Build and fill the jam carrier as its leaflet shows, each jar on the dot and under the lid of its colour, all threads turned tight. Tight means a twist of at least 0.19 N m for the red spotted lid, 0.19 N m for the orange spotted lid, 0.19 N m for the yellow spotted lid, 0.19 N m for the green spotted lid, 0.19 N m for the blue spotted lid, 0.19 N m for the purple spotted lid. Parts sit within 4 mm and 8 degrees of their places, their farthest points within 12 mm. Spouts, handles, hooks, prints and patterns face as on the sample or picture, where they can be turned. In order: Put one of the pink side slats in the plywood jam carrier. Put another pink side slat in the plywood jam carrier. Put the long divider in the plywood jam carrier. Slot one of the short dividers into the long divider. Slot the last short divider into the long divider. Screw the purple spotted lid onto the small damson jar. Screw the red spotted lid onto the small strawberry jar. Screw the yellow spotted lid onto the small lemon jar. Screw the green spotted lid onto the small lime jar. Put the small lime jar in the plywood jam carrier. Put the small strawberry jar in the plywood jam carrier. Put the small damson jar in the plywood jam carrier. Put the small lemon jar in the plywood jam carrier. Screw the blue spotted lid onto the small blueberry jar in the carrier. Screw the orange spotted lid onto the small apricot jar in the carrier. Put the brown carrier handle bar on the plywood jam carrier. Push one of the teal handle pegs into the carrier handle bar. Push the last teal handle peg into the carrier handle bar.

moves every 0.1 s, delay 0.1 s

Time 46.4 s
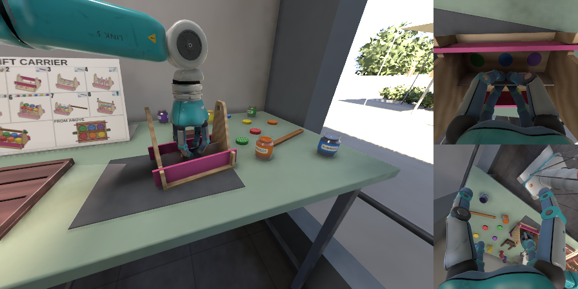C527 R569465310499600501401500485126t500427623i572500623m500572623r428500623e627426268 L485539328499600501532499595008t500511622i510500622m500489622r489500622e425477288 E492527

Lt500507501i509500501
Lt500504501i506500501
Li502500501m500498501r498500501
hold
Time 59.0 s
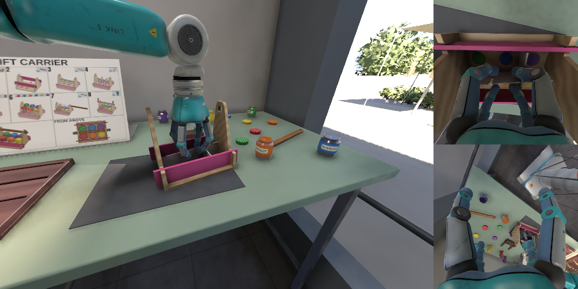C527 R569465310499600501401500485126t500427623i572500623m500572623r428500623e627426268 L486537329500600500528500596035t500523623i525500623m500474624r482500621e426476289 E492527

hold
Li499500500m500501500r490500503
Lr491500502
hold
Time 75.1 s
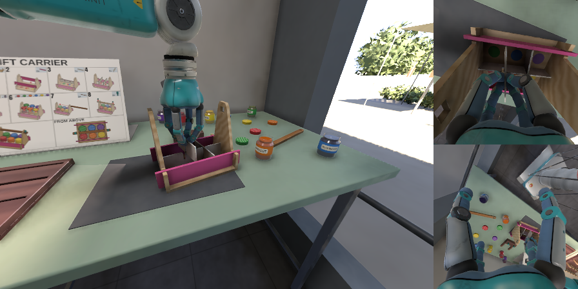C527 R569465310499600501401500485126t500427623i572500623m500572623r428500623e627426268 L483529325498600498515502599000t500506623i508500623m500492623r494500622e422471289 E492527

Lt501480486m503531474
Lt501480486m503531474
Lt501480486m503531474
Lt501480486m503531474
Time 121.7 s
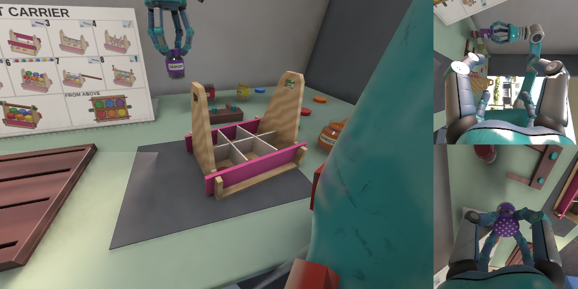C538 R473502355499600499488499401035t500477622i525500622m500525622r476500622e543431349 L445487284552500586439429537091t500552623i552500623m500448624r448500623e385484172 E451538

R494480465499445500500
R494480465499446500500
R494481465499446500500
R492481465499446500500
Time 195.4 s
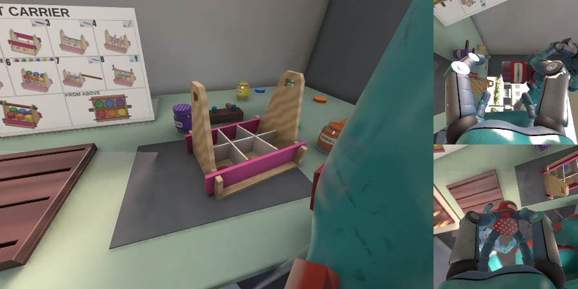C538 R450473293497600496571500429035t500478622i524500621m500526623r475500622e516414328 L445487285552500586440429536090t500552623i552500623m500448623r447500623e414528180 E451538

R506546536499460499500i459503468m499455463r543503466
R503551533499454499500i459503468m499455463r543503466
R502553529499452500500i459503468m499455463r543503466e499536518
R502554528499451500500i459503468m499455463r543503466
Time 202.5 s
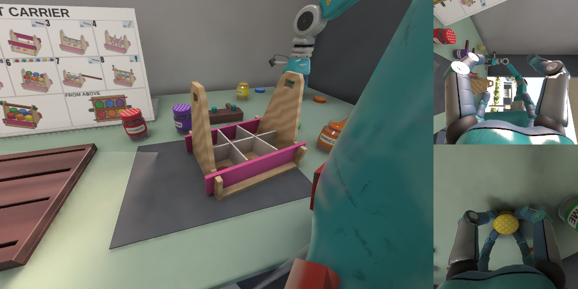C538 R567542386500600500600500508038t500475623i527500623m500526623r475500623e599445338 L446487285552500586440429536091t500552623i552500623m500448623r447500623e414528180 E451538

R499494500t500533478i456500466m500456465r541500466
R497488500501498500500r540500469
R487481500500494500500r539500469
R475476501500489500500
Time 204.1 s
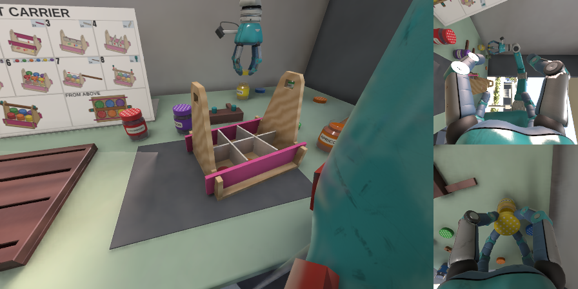C538 R524521389500600500570500571035t500477622i527500622m500525622r478500621e581446348 L446487285552500586440429536091t500552623i552500623m500448623r447500623e414528180 E451538

Rm502456467
Rm502457467r539500470
Rm502457467
Rm502457467
R501500499m502457467
R501501500m502457467
R501503500501499499500m503457467
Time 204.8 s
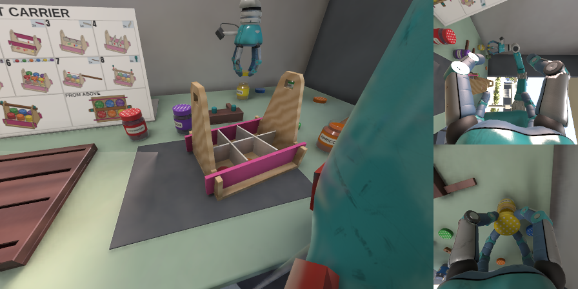C538 R524521389499600500571500571035t500477622i527500622m500525622r478500621e581446348 L446487285552500586440429537091t500552623i552500623m500448623r447500623e414528180 E451538

R502507499i455500464m503457467
R502510499m503457467
R503511500m503457467
R502511500501501499500m503457467
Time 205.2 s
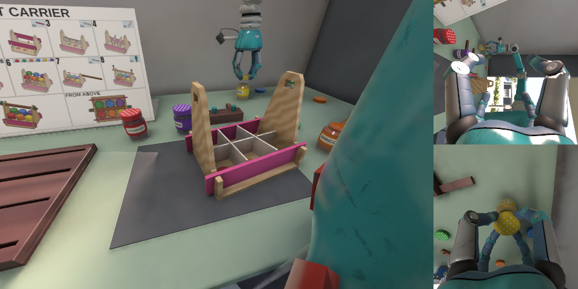C538 R525524389500600501570499571035t500477622i527500622m500525622r478500621e580447349 L446487285552500586440429536091t500552623i552500623m500448623r447500623e414528180 E451538

R501509499501504499500m503457467
R501508499500508500500m503456467
R502511499499518500500i456500465m503456466
R502512499499530499500t501531480m503456467
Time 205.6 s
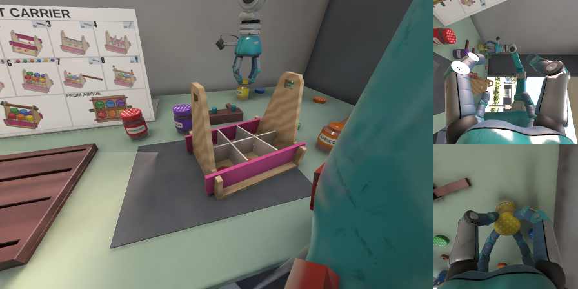C537 R525527389500600502574498567035t500477621i526500622m500525622r478500621e580448350 L446487285552500586440429536091t500552623i552500623m500448623r447500623e414528180 E451538

R502513499499539498500i457500468m500456466r540500468
R503514499499545498500
R504514499499548498500
R504514499499550498500e494500502
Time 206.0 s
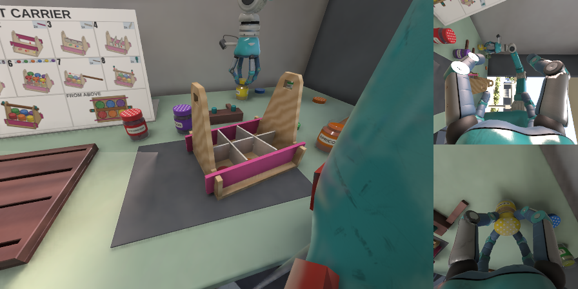C537 R524528389499600502598500520035t500477621i526500621m500525622r478500621e579449350 L446487285552500586440429536091t500552623i552500623m500448623r447500623e414529180 E451538

R504514499499551497500
R504514499498551497500
R505513500498551498500
R505513499498551498500
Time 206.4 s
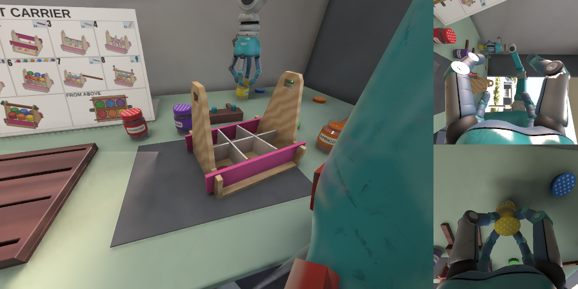C537 R524528389499600501586501448035t500477621i527500621m500525622r478500621e579448350 L446487285552500586440429536091t500552623i552500623m500448623r447500623e414528180 E451538

R505513499497550498500
R504513499497550498500
R504513499497551498500
R504513499497551498500e495501502
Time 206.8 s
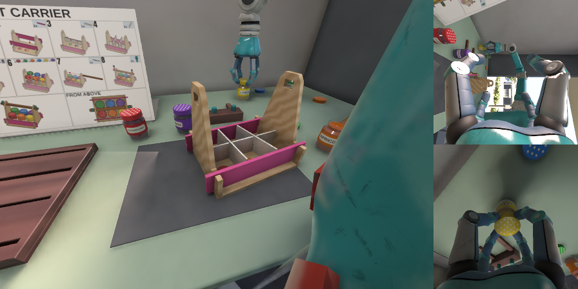C537 R524528390499600501528501404035t500477621i527500621m500525622r478500621e579448350 L446487285552500586440429536091t500552623i552500623m500448623r447500623e414528180 E451538

R505513499497551499500e495500502
R505513498498551499500
R505513498498551499500
R504513498497551500500
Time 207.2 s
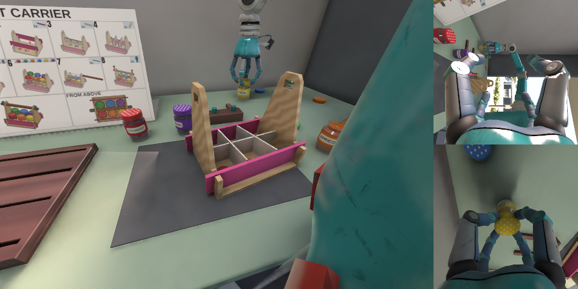C537 R525528390499600501455501411035t500477621i527500621m500525622r478500621e578447350 L446487285552500586440429536091t500552623i552500623m500448623r447500623e414529180 E451538

R504513499497551501500
R504513498498550500500
R504513498498549500500
R504513498499545501500
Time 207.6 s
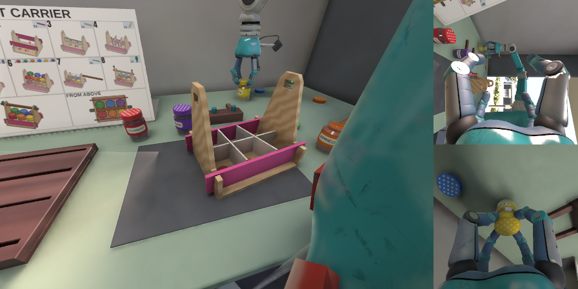C537 R525528390499600501406499465035t500477621i527500621m500525622r478500621e578447350 L446487285552500586440429536091t500552623i552500623m500448623r447500623e414529180 E451538

R504513499499535501500e498500501
R504513498499524501500
R503513499499512501500
hold
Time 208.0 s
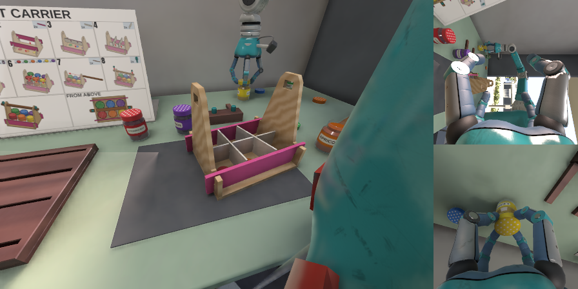C537 R525528390499600501401498516035t500477621i527500621m500525622r478500621e578446350 L446487285552500586440429536091t500552623i552500623m500448623r447500623e414529180 E451538

R503513499499501500500
hold
hold
R503511499
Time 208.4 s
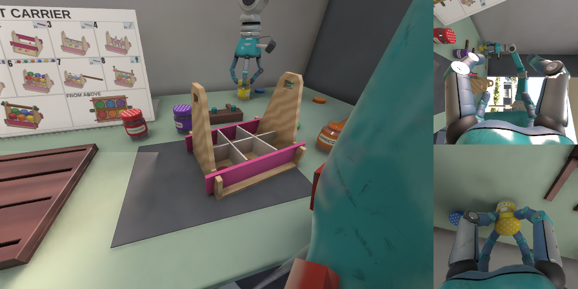C537 R525528390499600500402499519035t500477621i527500621m500525622r478500621e578446350 L446487285552500586440429536091t500552623i552500623m500448623r447500623e414529180 E451538

R502508499
R502502499
R502496498
R501489496500498501500
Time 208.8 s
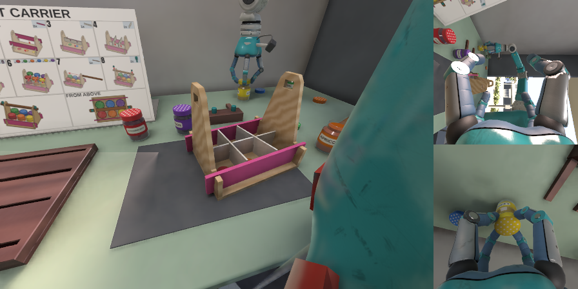C537 R525528389499600500402499519035t500477621i527500622m500525622r478500621e578445349 L446487285552500586440429536091t500552623i552500623m500448623r447500623e414528180 E451538

R498482492500494501500
R495481485500487501500
R493483479500480501500
R490485474500472500500
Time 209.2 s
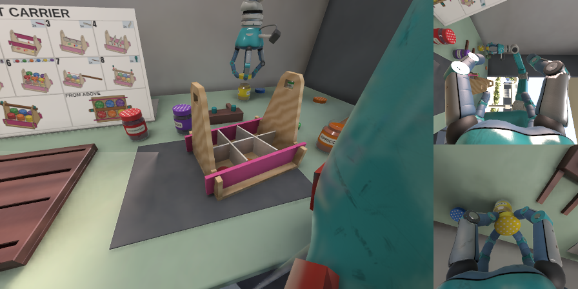C538 R524522385498600500400499509035t500477621i527500622m500525622r479500621e581444347 L446487285552500586440429536091t500552623i552500623m500448623r447500623e414528180 E451538

R489487470500465500500
R488488469500457500500
R489491471499451500500
R490493474499448500500
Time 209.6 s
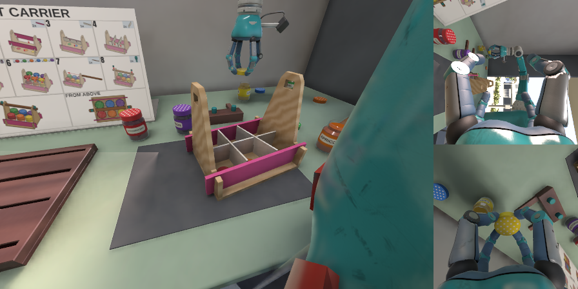C538 R520517373499600500409499458035t500477621i527500622m500525622r479500621e584442346 L446487285552500586440429536091t500552623i552500623m500448623r447500623e414528180 E451538

R492495476499447500500e497496500
R494496480499447500500
R494496484500446501500
R496497488500446501500i456500466
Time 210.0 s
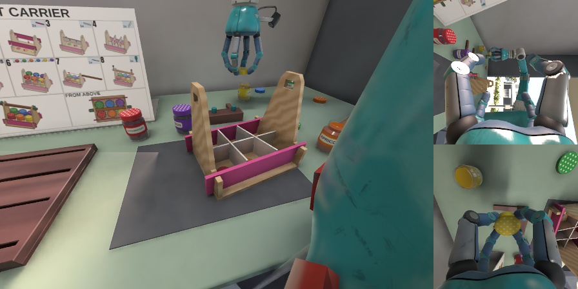C538 R516514363500600499466499406035t500477621i527500622m500525622r479500621e583441346 L446487285552500586440429536091t500552623i552500623m500448623r447500623e414528180 E451538

R498498492499446500500
R500500500499447500500
R503501508500446501500
R506501514500446501500e501499499
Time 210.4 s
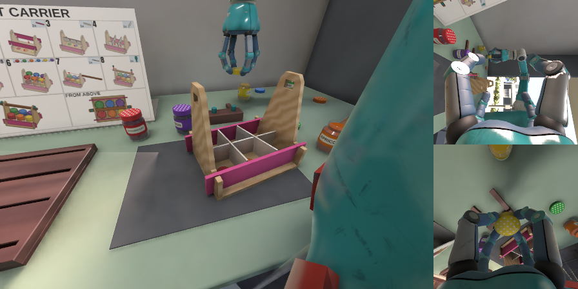C538 R515514360501600499545498411035t500477621i527500622m500525622r479500621e582441346 L446487285552500586440429536091t500552623i552500623m500448623r447500623e414528180 E451538

R507501519500446500500
R508502523500446500500
R511503527500447500500
R512503530500448501500
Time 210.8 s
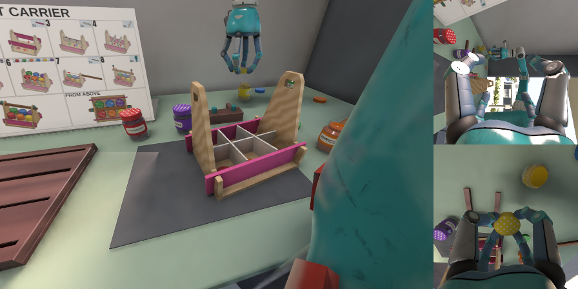C538 R517515368501600500596499471035t500477621i527500622m500525622r479500621e583442346 L446487285552500586440429536091t500552623i552500623m500448623r447500623e414528180 E451538

R512503530500450501500
R511504527500456500500
R509504524500463500500
R507503520500471500500
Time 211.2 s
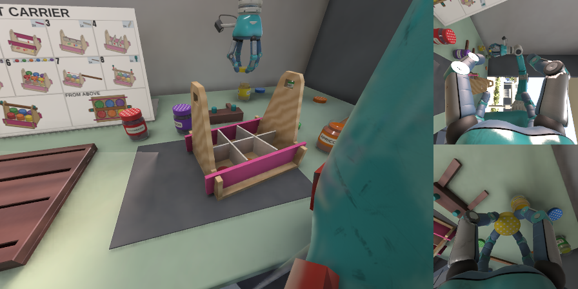C538 R523517382501600500588499548035t500477621i527500622m500525622r479500621e582444347 L446487285552500586440429536091t500552623i552500623m500448623r447500623e414528180 E451538

R507503516500479500500e495500502
R505505511500487500500
R503505507500494500500
R502505503500498500500
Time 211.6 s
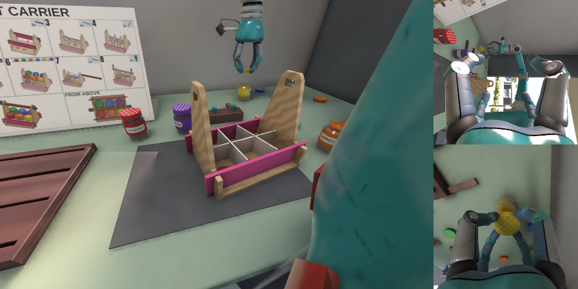C538 R525519388500600500572500569035t500477621i527500622m500525622r479500621e581444348 L446487285552500586440429537091t500552623i552500623m500448623r447500623e414528180 E451538

R501503500
hold
hold
hold
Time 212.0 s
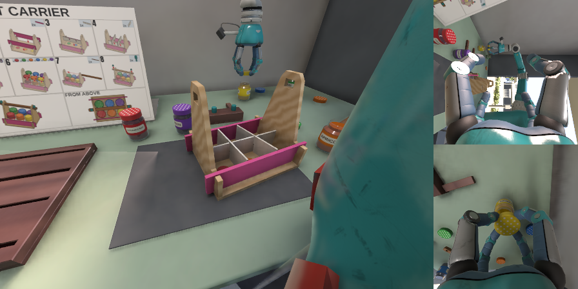C538 R525521389500600500571500570035t500477621i527500622m500525622r479500621e580445348 L446486285552500586440429536091t500552623i552500623m500448623r447500623e414528180 E451538

R501501499
R501503498501500499500
R502507497
R502510496501500499500
R502511496501500499500
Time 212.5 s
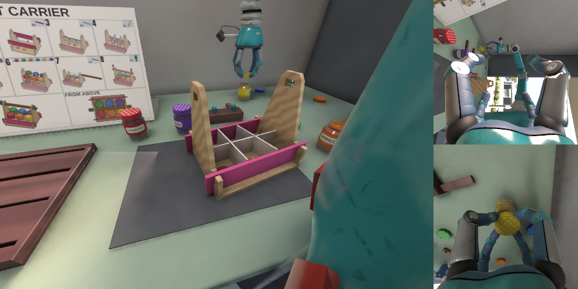C538 R526523389501600501571498570035t500477621i527500622m500525622r479500621e580445348 L446486285552500586440429536091t500552623i552500623m500448623r447500623e414528180 E451538

R502510497501500499500
R501509498501502499500
R500508499500506500500
R500506499500517500500
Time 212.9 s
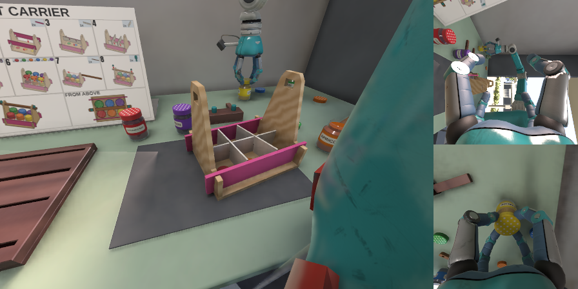C538 R526528387503600503572496570035t500477621i527500622m500525622r479500621e580447349 L446486285552500586440429537091t500552623i552500623m500448623r447500623e414528180 E451538

R502507499500529499500
R502509500500538499500
R502510499499544499500
R503510500499548499500
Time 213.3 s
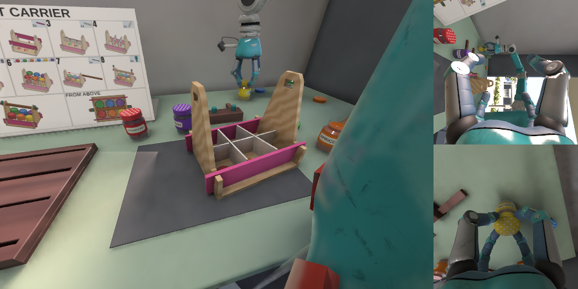C537 R526529388503600502593496537035t500477621i527500622m500525622r478500621e579447350 L446486285552500586440429536091t500552623i552500623m500448623r447500623e414528180 E451538

R503510500499550499500e495501502
R503510500499550499500e494499502
R504509500499551499500
R504509500499551499500
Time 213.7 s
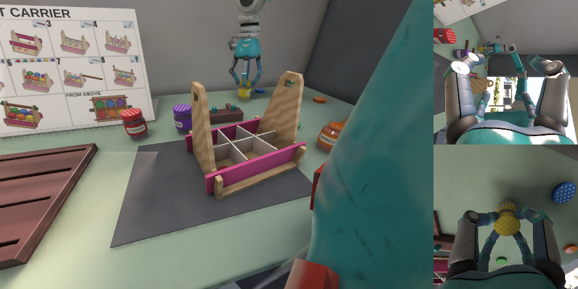C537 R525529388503600500594497466035t500477621i527500622m500525622r479500621e578447350 L446487285552500586440429536091t500552623i552500623m500448623r447500623e414528180 E451538

R505509499499551499500
R504509499499551499500
R504509499499551499500
R504509499499550500500
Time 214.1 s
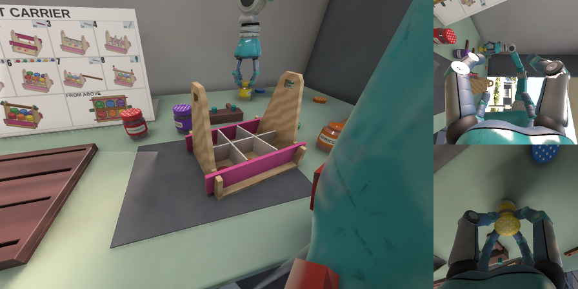C537 R525529388501600498545497411035t500477621i527500622m500525622r479500621e578447350 L446487285552500586440429536091t500552623i552500623m500448623r447500623e414528180 E451538

R504509499499551500500
R504509499499550499500e499499500
R504509499499551499500e499499500
R503509499499551500500e501499499
